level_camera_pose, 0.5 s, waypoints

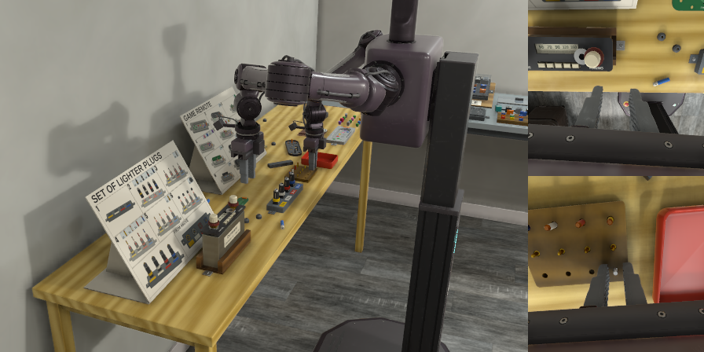R 191 836 2034, 0 100 0, 37 0 93, 17. L -41 652 1505, 0 100 0, 44 0 90, 32. Base. Camera 1661, 0 40 92, 100 -1 0
R548709759500600500537500593017 L490663626500600500544500590032 B500500500

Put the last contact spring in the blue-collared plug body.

R548709759500600500538500593007
